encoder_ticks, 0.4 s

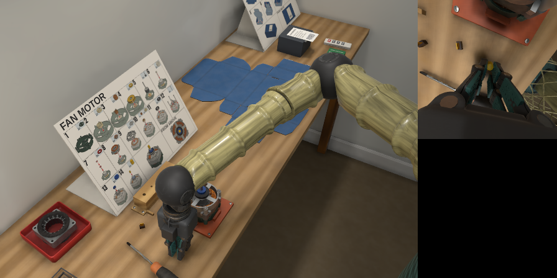R joints 76 48 85 117 -106 -80 -22, 624 -145 22, 0 1 -100, -100 -6 0, 12. Torso joints 694. Camera 277 323 921, 36 -64 -68, -87 -50 0
2910,2589,3010,3374,842,1140,1794,12,694

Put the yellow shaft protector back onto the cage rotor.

2957,2636,3035,3400,899,1106,1761,0,694
